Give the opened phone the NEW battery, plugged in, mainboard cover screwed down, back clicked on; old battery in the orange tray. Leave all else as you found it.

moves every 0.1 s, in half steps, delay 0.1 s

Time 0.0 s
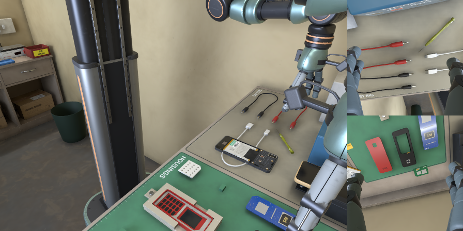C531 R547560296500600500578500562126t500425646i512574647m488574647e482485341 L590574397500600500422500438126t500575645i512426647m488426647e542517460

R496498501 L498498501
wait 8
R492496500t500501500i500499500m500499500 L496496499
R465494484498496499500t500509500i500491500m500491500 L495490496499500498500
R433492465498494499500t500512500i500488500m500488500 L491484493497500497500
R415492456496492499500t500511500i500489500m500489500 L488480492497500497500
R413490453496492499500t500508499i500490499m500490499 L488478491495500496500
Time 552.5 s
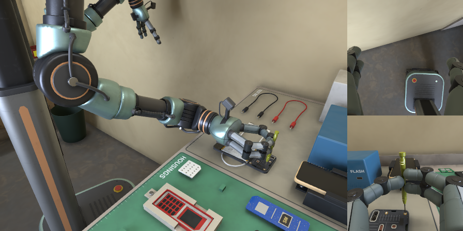C531 R555581350577500436436498423000t500490630i512506631m488506631e450540350 L474560526531593521555500416126t500575645i512426647m488426647e397545477

R499500502500544500500
R500498500500528500500
R499494498
R497490497502502501500
R499486498502494501500
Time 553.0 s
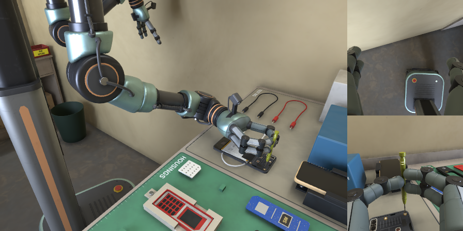C531 R555580350559500419419498441000t500490630i512506631m488506631e460544361 L474560526531593521555500416126t500575645i512426647m488426647e397545477

R499490496500462500500
R500492494499426498500
R496494493499398498500
R497494495501386498500
R497500497500392500500
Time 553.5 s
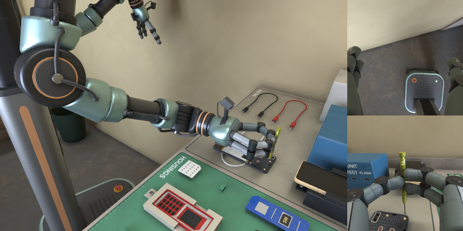C531 R556578350592500460460498408000t500490630i512506631m488506631e447537342 L474560526531593521555500416126t500575645i512426647m488426647e397545477

R501502498499404502500
R502502499499414502500
R502500499500418500500
R502500501500422500500
R500500500500430500500
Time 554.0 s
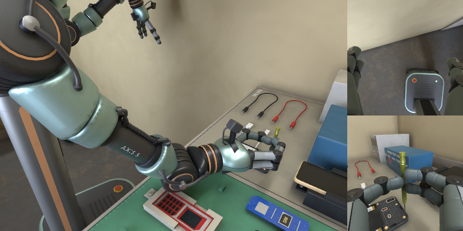C531 R556579351592500539539498408000t500490630i512506631m488506631e456516313 L474560526531593521555500416126t500575645i512426647m488426647e397545477

R500500500500444500500
R498502501499462502500
hold
R497498503500494500500
hold
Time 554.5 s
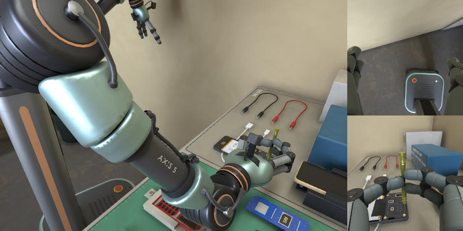C531 R556579352572501569569498428000t500490630i512506631m488506631e467514312 L474560526531593521555500416126t500575645i512426647m488426647e397545477

hold
R498500499
R498502499
R498504501
R498504501
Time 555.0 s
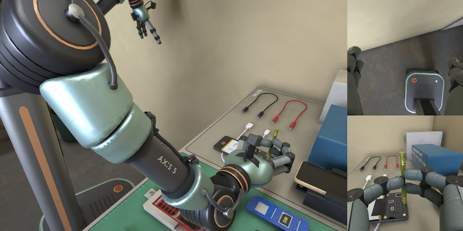C531 R556580352572501569569498428000t500490630i512506631m488506631e467515312 L474560526531593521555500416126t500575645i512426647m488426647e397545477

R498504501
R498502501
R498502501
hold
R498502499
hold
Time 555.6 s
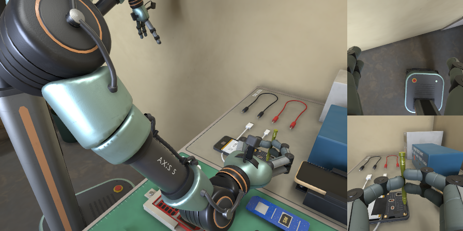C531 R556580352572500569569498428000t500490630i512506631m488506631e467516313 L474560526531593521555500416126t500575645i512426647m488426647e397545477

hold
R498498499
R498494499
hold
R498496501
R498502501
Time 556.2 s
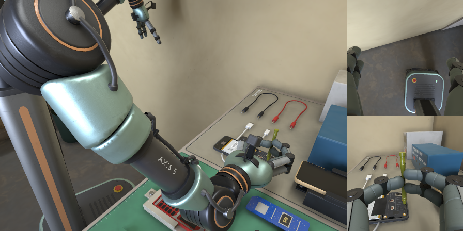C531 R556580352572501569569498428000t500490630i512506631m488506631e467515312 L474560526531593521555500416126t500575645i512426647m488426647e397545477

R498504501
R498502501
hold
hold
hold
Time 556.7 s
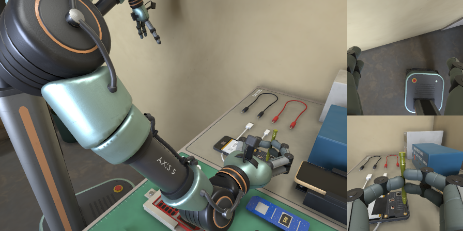C531 R556581352572500569569498428000t500490630i512506631m488506631e467516313 L474560526531593521555500416126t500575645i512426647m488426647e397545477

R496500499500518500500
R496502499500536500500
R494502500500546500500
R494502500500548500500
R496502501500546500500
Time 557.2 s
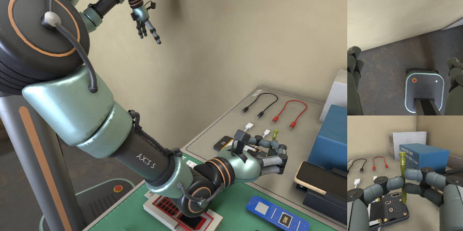C531 R556581352586500550550498414000t500490630i512506631m488506631e462516313 L474560526531593521555500416126t500575645i512426647m488426647e397545477

R496502501499546502500
R496502501499546502500
R496502501499548502500
R498502501500546500500
R497502503500546500500
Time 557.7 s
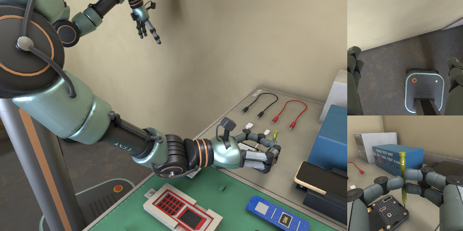C531 R556581351599500512512498401000t500490630i512506631m488506631e451521318 L474560526531593521555500416126t500575645i512426647m488426647e397545477

R498502501500546500500
R498502501499548502500
R497502503501546502500
R497502503502546501500
R498502501500546500500
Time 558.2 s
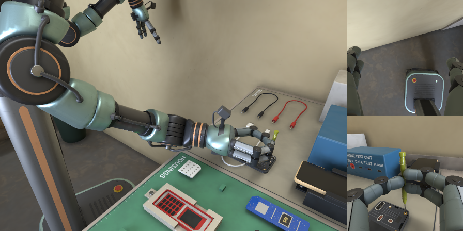C531 R556581351596501472472498404000t500490630i512506631m488506631e446531333 L474560526531593521555500416126t500575645i512426647m488426647e397545477

R499502502500548500500
R499502502500548500500
R499500502499544502500
R500498500501528502500
R499494498
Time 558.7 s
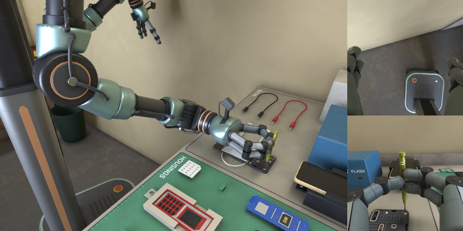C531 R555581350578500437437498422000t500490630i512506631m488506631e450540350 L474560526531593521555500416126t500575645i512426647m488426647e397545477

R499490498
R499486498501494498500
R499488496499462498500
R500492494499428498500
R496496493500408500500
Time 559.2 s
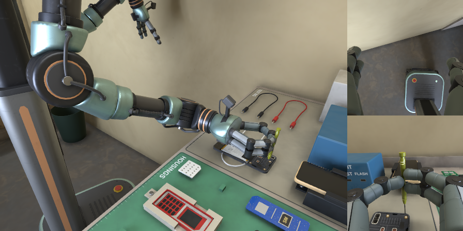C531 R556579350586500449449498414000t500490630i512506631m488506631e449539347 L474560526531593520555500416126t500575645i512426647m488426647e397545477

R497498495500406500500
R499500498500410500500
R502500499500414500500
R502498499500420500500
R502498501500422500500
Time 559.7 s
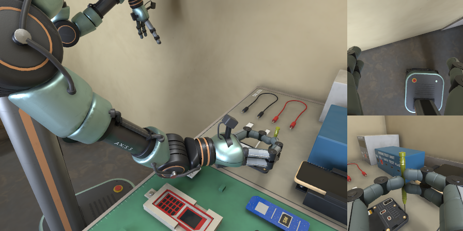C531 R556578351597500526526498403000t500490630i512506631m488506631e452519316 L474560526531593521555500416126t500575645i512426647m488426647e397545477

R502498501500422500500
R502498501502422501500
R499502502501432502500
R497502503499448502500
R497502503499468502500i500483487
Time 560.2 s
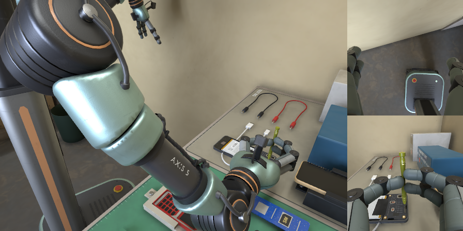C531 R556579352562500579579498438000t500490630i512506631m488506631e471515313 L474560525531593521555500416126t500575645i512426647m488426647e397545477

hold
R496498501500496500500
hold
hold
R498500501
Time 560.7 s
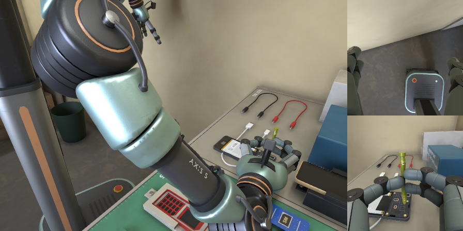C531 R556579352553501585585499447000t500490630i512506631m488506631e476517316 L474560526531593521555500416126t500575645i512426647m488426647e397545477

R498502501
R498502501
R498502501
R498504501
R498504501
